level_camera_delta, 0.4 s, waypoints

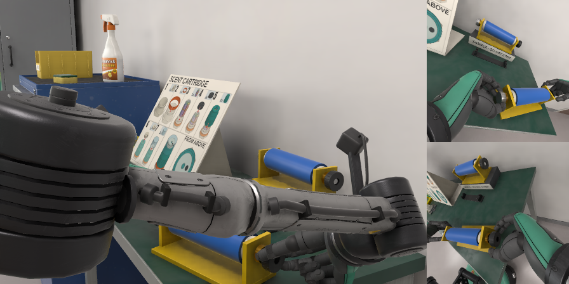R 90 284 574, -78 45 44, 62 44 65, 44, tips 15 17 125, 24 76 126, 7 76 125, -10 40 62, -21 39 57. L -89 283 755, 56 50 -66, -69 -17 -71, 24, tips 15 -26 124, 22 -64 126, 3 -64 125, -12 -58 122, -27 -60 109. Base. Camera 342, 0 20 98, 100 0 0

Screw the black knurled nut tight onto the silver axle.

R500500500528500473499t500501500i500501500m500500500r500500503l500500502 L500500500500500500485t501471490i498520493m501508498r500500500l500500500 B500500500
